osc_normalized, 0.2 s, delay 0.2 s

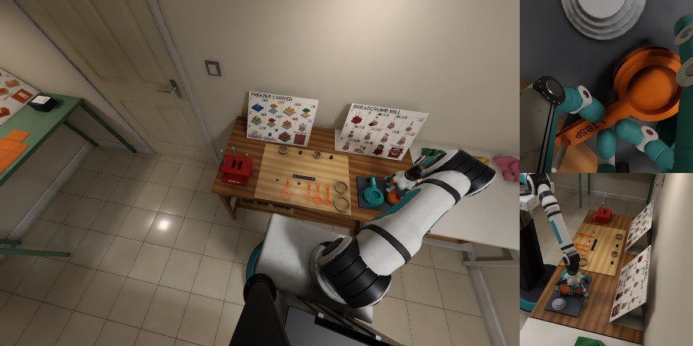R 602 -390 57, 1 -7 -100, -13 99 -7, 16, tips 0 -16 132, 93 -30 143, 9 13 132, -9 13 132, -93 -31 143. Base. Camera 5 204 964, 45 15 -88, 31 -95 0

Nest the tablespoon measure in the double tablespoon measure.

[0.000, 0.000, 0.000, 0.000, 0.000, 0.000, 0.75, 0.000, 0.000, 0.000, 0.000, 0.000, 0.000, 0.006, 0.000, 0.000, -0.006, 0.000, -0.001, 0.000, 0.000, 0.000, 0.000, 0.000, 0.000]
